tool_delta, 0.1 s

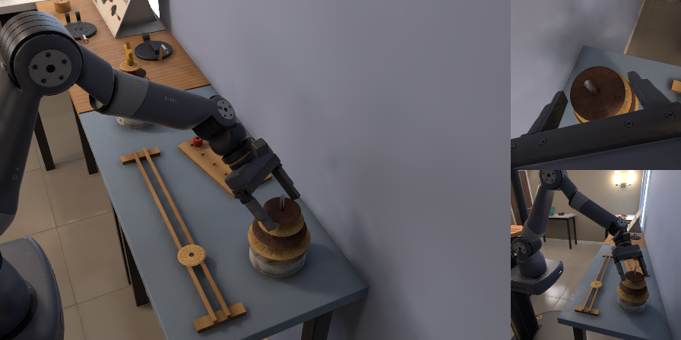R 72 720 727, 61 70 -36, -51 0 -86, 90. Base. Camera 1745, 2 65 76, 100 -3 0

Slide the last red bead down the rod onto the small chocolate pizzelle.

R500500497 B500500500
